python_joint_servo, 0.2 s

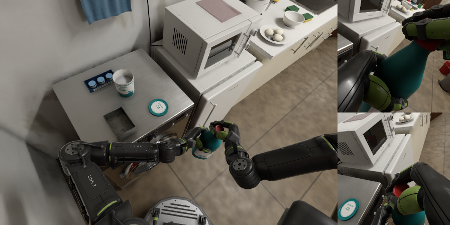R joints 128 13 -118 136 -130 81 11, 424 15 230, 49 58 -64, 76 -65 -1, 0, tips 20 43 121, 25 53 124, 6 57 123, -9 42 54, -22 41 51. L joints 63 51 -88 129 13 -32 130, 411 -6 118, -3 -87 -50, -100 3 0, 61, tips 16 -7 125, 20 -83 125, 4 -84 125, -14 -85 121, -28 -103 103. Torso joints 423. Camera 111 189 812, 51 0 -86, 13 -99 8
right.servo_j([2.230, 0.225, -2.054, 2.366, -2.275, 1.409, 0.195])
right.gripper.move(0.000)
right.move_thumb(0.020, 0.043, 0.121)
right.move_index(0.025, 0.053, 0.124)
right.move_middle(0.006, 0.057, 0.123)
right.move_ring(-0.009, 0.042, 0.054)
right.move_little(-0.022, 0.041, 0.051)
left.servo_j([1.105, 0.892, -1.545, 2.243, 0.223, -0.567, 2.265])
left.gripper.move(0.061)
left.move_thumb(0.016, -0.007, 0.125)
left.move_index(0.020, -0.083, 0.125)
left.move_middle(0.004, -0.084, 0.125)
left.move_ring(-0.014, -0.085, 0.121)
left.move_little(-0.028, -0.103, 0.103)
torso.move(0.423)

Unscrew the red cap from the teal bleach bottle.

right.servo_j([2.233, 0.440, -2.136, 2.417, -2.521, 1.087, -0.039])
right.move_thumb(0.019, 0.066, 0.109)
right.move_index(0.019, 0.036, 0.116)
right.move_middle(0.005, 0.047, 0.117)
right.move_ring(-0.010, 0.042, 0.056)
right.move_little(-0.021, 0.041, 0.051)
left.servo_j([1.121, 0.898, -1.554, 2.240, 0.248, -0.547, 2.255])
left.gripper.move(0.046)
left.move_thumb(0.017, -0.047, 0.117)
left.move_index(0.020, -0.063, 0.122)
left.move_middle(0.004, -0.072, 0.123)
left.move_ring(-0.013, -0.080, 0.121)
